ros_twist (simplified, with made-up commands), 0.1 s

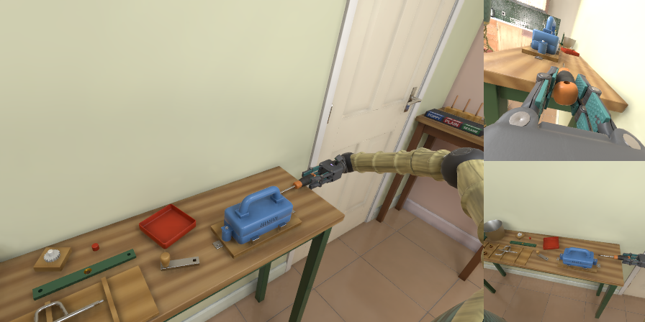R 724 -596 876, 7 100 -6, 100 -7 -1, 33. Base. Camera 191 196 1514, 65 -54 -53, -60 -80 7

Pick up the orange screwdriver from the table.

twist: {linear: {x: 0.000, y: 0.000, z: 0.000}, angular: {x: 0.00, y: 0.00, z: 0.00}}
gripper: {position: 0.000}
cmd_vel: {linear: {x: 0.000, y: 0.000}, angular: {z: 0.00}}
